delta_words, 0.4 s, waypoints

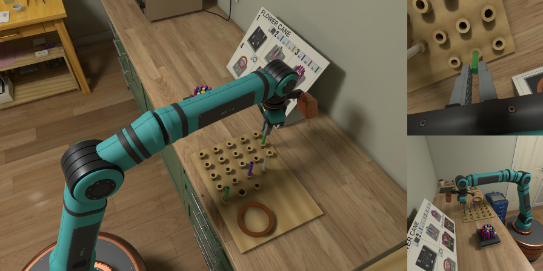R 212 760 657, 0 100 0, -24 0 97, 11. Camera 861, 0 77 64, 100 0 0

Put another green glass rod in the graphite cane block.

R right 1 up 24 close 11
